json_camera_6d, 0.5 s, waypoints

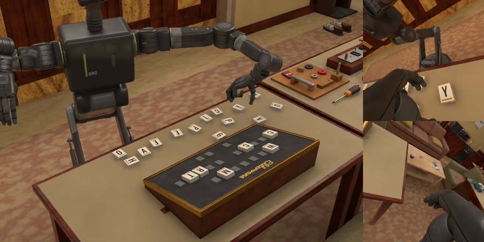R -568 -32 1457, 0 83 56, 22 54 -81, 96, tips 15 -12 123, 21 106 124, 4 106 125, -13 107 122, -28 104 102. L 252 -88 1801, 0 85 53, 93 19 -31, 67, tips 15 -6 124, 24 -87 125, 6 -88 125, -10 -40 66, -21 -39 59. Base. Camera 996, 0 -83 -55
{"right": {"position": [-0.568, -0.032, 1.457], "rotation": [0.975, -0.120, 0.187, 0.222, 0.543, -0.810], "gripper": 0.096, "thumb": [0.015, -0.012, 0.123], "index": [0.021, 0.106, 0.124], "middle": [0.004, 0.106, 0.125], "ring": [-0.013, 0.107, 0.122], "little": [-0.028, 0.104, 0.102]}, "left": {"position": [0.252, -0.088, 1.801], "rotation": [0.364, -0.497, 0.788, 0.931, 0.192, -0.310], "gripper": 0.067, "thumb": [0.015, -0.006, 0.124], "index": [0.024, -0.087, 0.125], "middle": [0.006, -0.088, 0.125], "ring": [-0.010, -0.040, 0.066], "little": [-0.021, -0.039, 0.059]}, "base": [0.000, 0.000, 0.000]}

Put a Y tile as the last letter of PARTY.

{"right": {"position": [-0.569, -0.032, 1.457], "rotation": [0.975, -0.120, 0.187, 0.222, 0.545, -0.809], "gripper": 0.096, "thumb": [0.015, -0.012, 0.123], "index": [0.021, 0.106, 0.124], "middle": [0.004, 0.106, 0.125], "ring": [-0.013, 0.107, 0.122], "little": [-0.028, 0.104, 0.102]}, "left": {"position": [0.249, -0.088, 1.849], "rotation": [0.631, -0.426, 0.648, 0.775, 0.348, -0.527], "gripper": 0.067, "thumb": [0.015, -0.006, 0.124], "index": [0.024, -0.087, 0.126], "middle": [0.006, -0.088, 0.125], "ring": [-0.010, -0.040, 0.066], "little": [-0.022, -0.039, 0.059]}, "base": [0.000, 0.000, 0.000]}
